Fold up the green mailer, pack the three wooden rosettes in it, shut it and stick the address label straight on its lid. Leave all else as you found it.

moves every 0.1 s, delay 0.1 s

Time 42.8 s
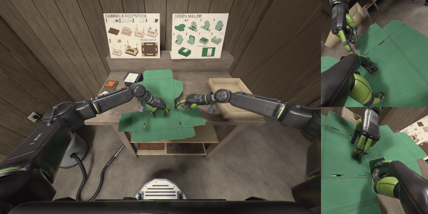C548 R542627358481598510413478545000t532578594i529610621m505541564r490538559l478537555e613564285 L497632350500600501401500489054t514488624i524420625m506418625r490460566l479461560e414577304 E500549

R521501510501485501500
R521500509501486501500 Lt502500500i500498500
R518494499500497500500 Lt502500501
R515488487499510498500
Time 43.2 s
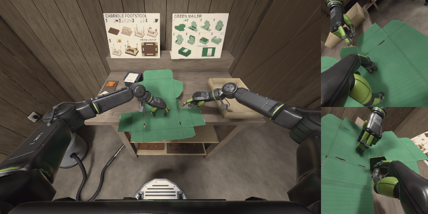C548 R551626360477597507408476531000t532578594i529610621m505541564r490538559l478537555e613568285 L497632350500600501401500489055t515488624i524418625m507418625r490460566l479461560e414577304 E500549

R513484481499516497500e523477477 Lt502500501
R512483481499516497500e521478475
R511484481499516497500e518481475
R509486481499516498500e515481477
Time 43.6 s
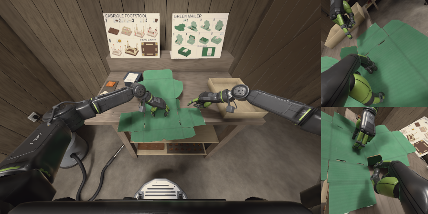C548 R557620352484598510417481552000t532578594i529610621m505541564r490538559l478537555e622558274 L497632350500600501401500489055t514488625i524418625m506418625r490460566l479461560e414577304 E500549

R501496479501516501500e512489478 Lt502501500
R491506477504515503500
R487510478504512504500 Lt503502500
R487508481504510504500
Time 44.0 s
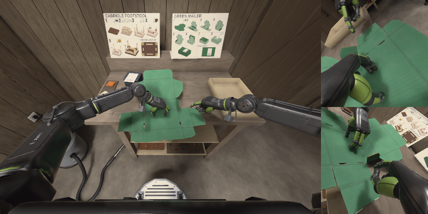C548 R555621344484597518431476568000t532578594i529610621m505541564r490538559l478537555e626555265 L497632350500600501401500489055t514488624i524418625m506418625r490460566l479461560e414577304 E500549

R488508482504509504500
R488509482504509504500e502521486 Lm499498500
R489510481504510504500
R489510481504511503500 Lt503502500
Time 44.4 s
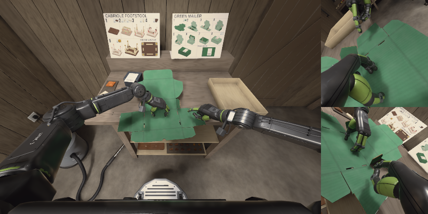C548 R550625336482595526443468576000t532578594i529610621m505541564r490538559l478537555e628563259 L497632350500600501401500489056t515488624i524418625m506417625r490460566l479461560e414577304 E500549

R487510480505512503500
R485511478506513505500 Li500500501m500499501
R489508483505510504500
hold
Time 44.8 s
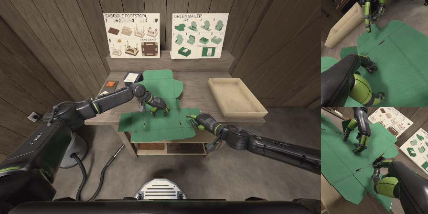C548 R545629328482592536459460582000t532578594i529610621m505541564r490538559l478537555e627572254 L497632350500600501401500489056t515488624i524418625m506417625r490460566l479461560e414577304 E500549

Lt503502501m501499501
hold
Lm501499500
R503497508496501498500 Lt503503500
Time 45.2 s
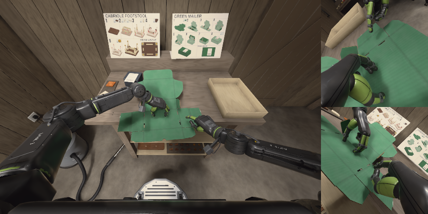C548 R545629328482591536459459582000t532578594i529610621m505541564r490538559l478537555e627572254 L497632350500600501401500489056t515488625i524418626m506418626r490460566l479461560e414577304 E500549

R507494519490504496500
R510493526486505494500
R510493527485504494500 Li500499500
R511493527485504494500
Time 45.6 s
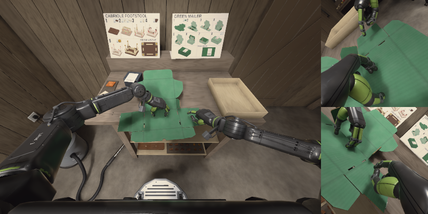C548 R550628338491598520462478590000t532578594i529610621m505541564r490538559l478537555e625569263 L497632350501600501401501489056t515489624i524418626m507417625r490460566l479461560e414577304 E500549

R511493526485505494500 Lm499500500
R509497527488504495500
R507503528491503496500
R505510528495502497500 L497505497
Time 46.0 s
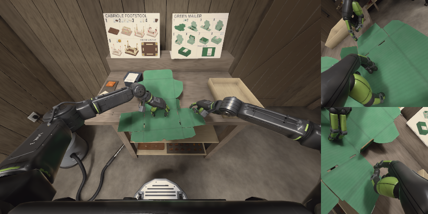C548 R555627349499600501466499594000t532578594i529610621m505541564r490538559l478537555e620568275 L497632350501600501401501489056t515489624i524418625m506417625r490460566l479461560e414577304 E500549

R504514528 L498504497t503502501
R502516518 L498502498i500498500m500501500
R501516505 L499500498
R500510495 L499499498500501500500
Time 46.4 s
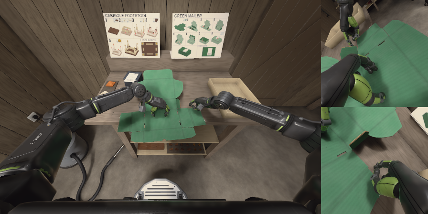C548 R556634357500600500467500594000t532578594i529610621m505541564r490538559l478537555e616571279 L497632350500600500401500489057t516489625i524417625m506418625r490460566l479461560e414577304 E500549

R499503488 L499499498500503500500
R500502485 L499499498500504499500t500499500i500501500m500502500
R502501484 L499499499500505499500t498490499i500505500m500505499r500499498l500500498
R502501484i500496502 L499499499500505500500t499481497i499510499m500509498r500500497
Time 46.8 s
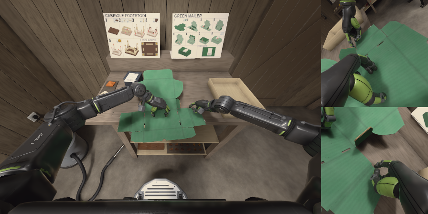C548 R557635352500600501467499594000t532578594i529613620m505541564r490538559l478537555e618571276 L498632349500600500400500495054t517488625i524418625m506420625r490460565l479461559e415577304 E500549

R502501484i500495502 L499499499500505500500t498501499i500499500m500498500r500500499l500500499
R501501488i500494502 Li500496500r500500502l500500501
R501501493i500494502
R501496497i499494502 L499500499
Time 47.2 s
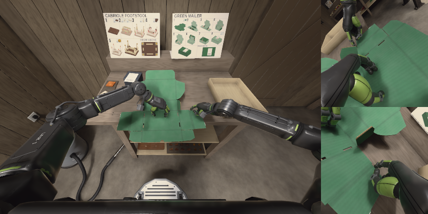C548 R558635348500600501467499594000t532578594i529612620m505541564r490538559l478537555e620571273 L497632349500600500400500499055t515488624i523418625m506419625r490460566l478461559e416578304 E500549

R501490498500500500500 L499502499
R494489487505499502500i499495502 L500504499
R485492470512499504500i500500501 L499506499
R479495460516499505500i500503499 Li500499500m501499500
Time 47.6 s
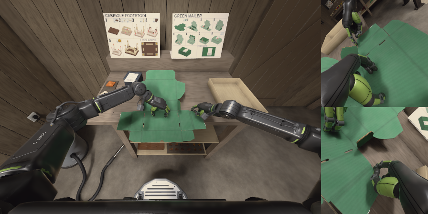C548 R555632343497599510466490594000t532578594i528607623m505541564r490538559l478537555e623570267 L498632350501600500400501499056t515490624i524419625m506418625r490460566l478461559e416578304 E500549

R477496458517499506500 Lt499498501
R476497458516498507500
R476496459516498507500
R482496471512499505500
